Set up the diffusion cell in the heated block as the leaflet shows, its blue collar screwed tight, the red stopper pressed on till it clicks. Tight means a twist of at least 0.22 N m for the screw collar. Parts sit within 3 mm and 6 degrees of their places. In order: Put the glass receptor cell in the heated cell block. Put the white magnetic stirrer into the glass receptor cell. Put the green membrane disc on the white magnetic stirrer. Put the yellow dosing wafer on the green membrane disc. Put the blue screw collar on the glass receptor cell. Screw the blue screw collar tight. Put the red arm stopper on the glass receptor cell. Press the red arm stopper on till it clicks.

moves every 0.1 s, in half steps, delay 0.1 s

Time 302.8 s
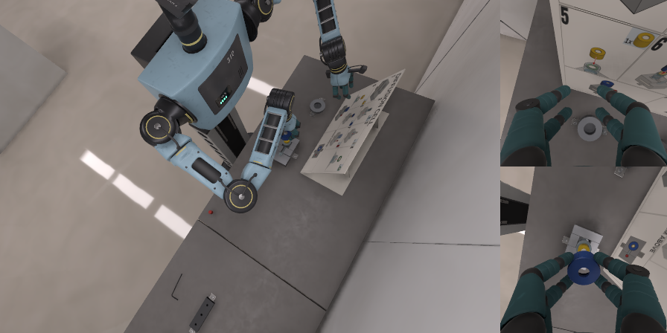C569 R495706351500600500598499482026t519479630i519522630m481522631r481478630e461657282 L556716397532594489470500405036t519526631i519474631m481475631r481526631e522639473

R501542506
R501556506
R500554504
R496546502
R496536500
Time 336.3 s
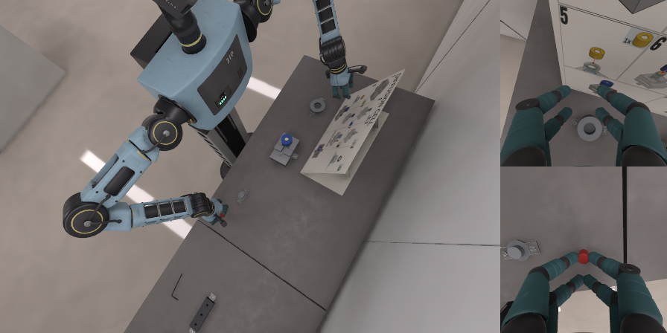C569 R423735279499600500435499424011t519486631i519513631m481506629r481494629e372623268 L556716396532594490470500405036t519526631i519474631m481475631r481526631e522640473

R612464514501458498500t500505498m500498499r500502499
R609462522498458499500t500506498i500490496m500497498r500503498
R607464533498458499500r500504498
R606464539500458500500m500496498
R602466548501458498500t500507497i500489495m500495498r500505498e587554475
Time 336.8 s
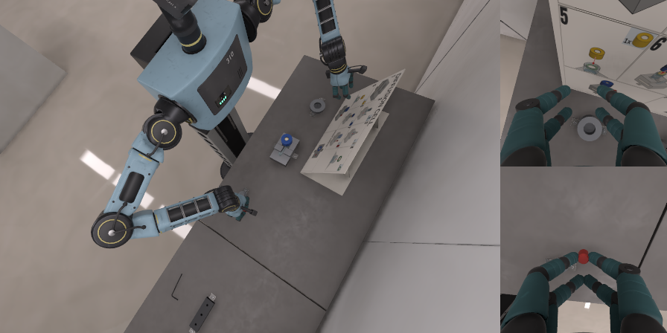C569 R449727283499600500464500407011t519486631i519513631m481507629r481494629e384635261 L556716396532594490470500405036t519526631i519474631m481475631r481526631e522640473

R597466557501458498500t500508497i500488495m500494497r500506497
R591466565499458497500
R586468574500458500500i500487495m500493497r500507497
R580470582500458500500t500508497
R571474590501458498500
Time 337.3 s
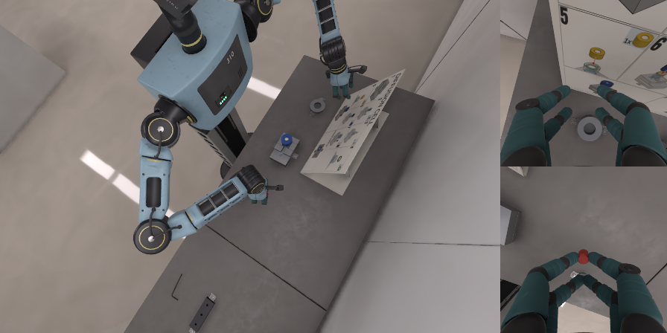C569 R471719297499600500496500400010t519486631i519513631m481506628r481494629e405647257 L556716396532594490470500405036t519526631i519474631m481475631r481526631e522640473

R558476599501458498500
R545480607501458498500
R531484612501458498500
R518490613501460498500
R505494600501464498500
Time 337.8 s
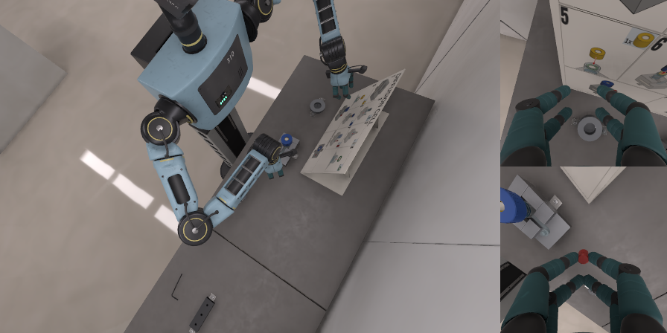C569 R482715320499600500529500404010t519486631i519513631m481506628r481494629e431656262 L556716396532594490470500405036t519526631i519474631m481475631r481526631e522639473

R498496582501472498500
R493498560501480498500
R491500540502486501500
R493500522502492501500
R495500508
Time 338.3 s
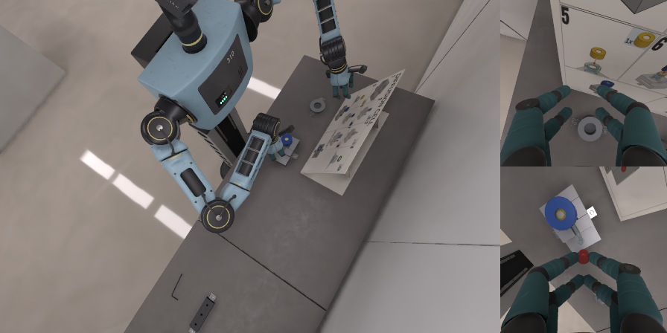C569 R482714336500600500546500411010t519486631i519513631m481506628r481494629e444660270 L556716397532594490470500405036t519526631i519474631m481475631r481526631e522639473

hold
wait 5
R497500498
hold
hold
hold
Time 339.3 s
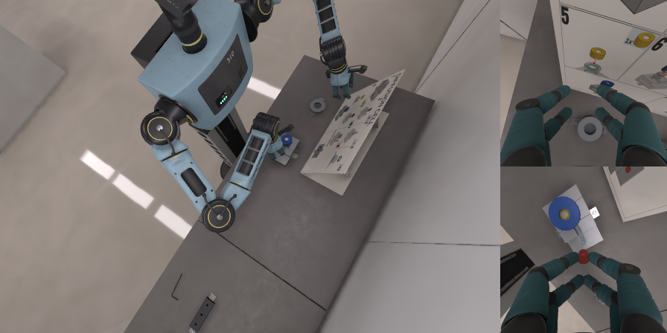C569 R482714336499600500547501412010t519486631i519513631m481506628r481494629e444661270 L556716397532594489470500405036t519526631i519474631m481475631r481526631e522639473

R501520503
R504538505
R504548505498498499500
R501544503
R499534502
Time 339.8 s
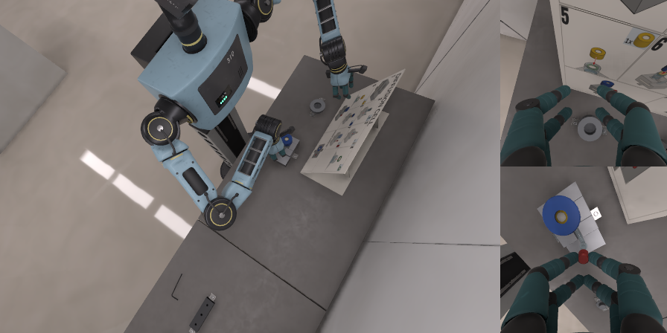C569 R483721337499600500548500412010t519486631i519513631m481506628r481494629e445662271 L556716397532594489470500405036t519526631i519474631m481475631r481526631e522639473

R497524501501500498500
R497518501
R497516498
R497514498
R498512499t500506498i500490496m500495498r500505498
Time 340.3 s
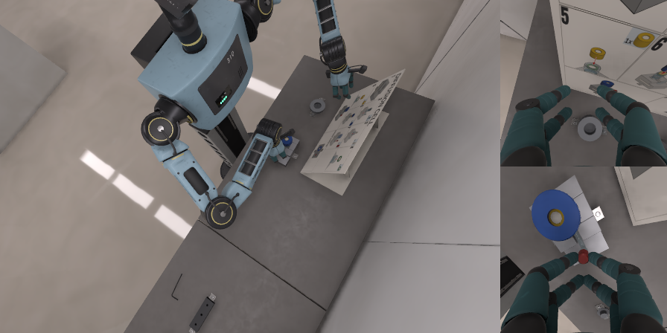C569 R483726337500600500548500412010t519486631i519513631m481506628r481494629e444664272 L556716397532594489470500405036t519526631i519474631m481475631r481526631e522639473

R497508501t500502499i500497499m500498499r500502499
Rt500499500i500501500m500501500r500499500
Rt500497500i500503500m500503500r500497500
Rt500495500i500504500m500505500r500495500
hold
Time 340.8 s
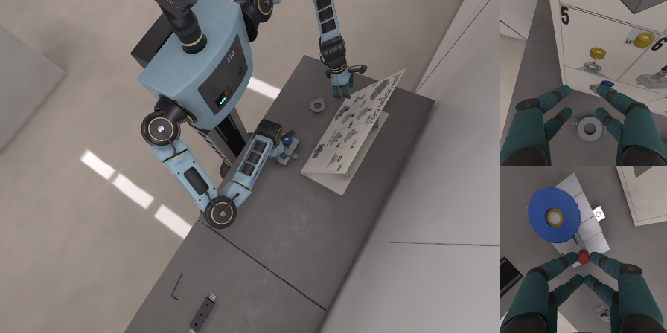C569 R483727337500600500548500412015t519484631i519516631m481508629r481492629e444665273 L556716397532594489470500405036t519526631i519474631m481475631r481526631e522639473

Rt500498500m500506501r500494501
Rm500506501r500494501
R498498499i500501500m500506502r500494502
R498488499r500495501
R497478498m500503501
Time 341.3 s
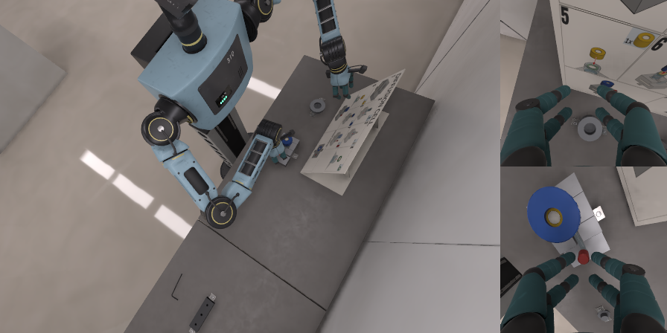C569 R483727337500600500548500412021t519481631i519519631m481516630r481484630e444665273 L556716397532594489470500405036t519526631i519474631m481475631r481526631e522639473

R497474498
R497478501
R497486501
hold
Rm500501501
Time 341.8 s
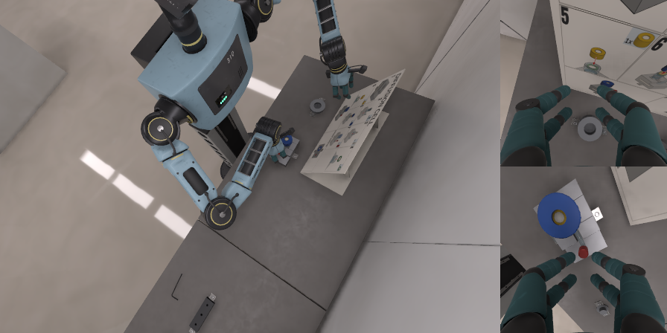C569 R483723337500600500548500412021t519481631i519519631m481518631r481482631e444663272 L556716397532594489470500405036t519526631i519474631m481475631r481526631e522639473

hold
Rm500501500
Rt500504501i500495500m500494500r500504501
hold
Rt500505500i500495500r500504500
Rt500506500i500495500m500494500r500505500
Rt500506500i500495500m500494500r500506500
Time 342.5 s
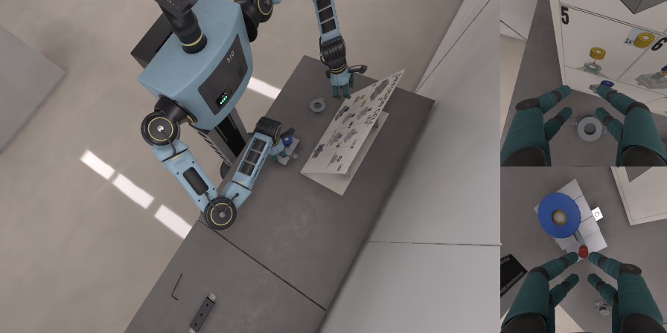C569 R483723337500600500548500412012t519486631i519514631m481513631r481485631e444663272 L556716397532594489470500405036t519526631i519474631m481475631r481526631e522639473

Rt500505500i500495500m500494500
Rt500506500i500495500m500494500r500505500
Rt500505500i500495500m500495500r500506500
Rt500502500i500497500m500498500r500504500
R498500499t500507496i500489495m500488494r500511495
